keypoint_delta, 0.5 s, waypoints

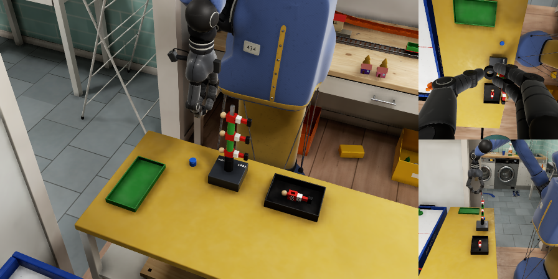R -11 738 954, -1 100 0, 36 0 93, 16, tips 0 -19 175, 15 20 177, -15 20 177. Camera 1042, 1 67 74, 100 -2 0

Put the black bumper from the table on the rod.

R584451519505500515495500488t500506498i500494498m500496499
